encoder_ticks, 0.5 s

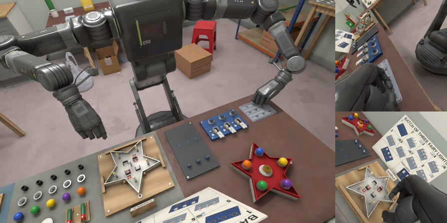R joints 78 88 -77 126 75 -54 23, 397 -328 952, 0 0 -100, 94 34 0, 17, tips 15 24 124, 15 69 125, 7 43 74, -10 40 66, -21 39 60. L joints 78 70 -105 75 135 -64 -104, 401 408 779, 0 -2 -100, -1 100 -2, 0, tips 18 -35 106, 19 -57 108, 6 -43 74, -10 -40 66, -21 -39 60. Torso joints 280. Base. Camera 817 -205 1420, -65 20 -74, 37 93 -8
2934,3051,1172,3486,2903,1435,2307,17,15,24,124,15,69,125,7,43,74,-10,40,66,-21,39,60,2932,2840,858,2906,3588,1323,860,0,18,-35,106,19,-57,108,6,-43,74,-10,-40,66,-21,-39,60,280,0,0,2048

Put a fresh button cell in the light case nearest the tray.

2934,3051,1172,3486,2903,1435,2307,17,15,25,124,15,69,125,7,43,74,-10,40,66,-21,39,60,2940,2846,862,2914,3581,1317,871,0,18,-37,105,19,-55,107,6,-43,69,-10,-40,61,-21,-39,55,280,0,0,2048
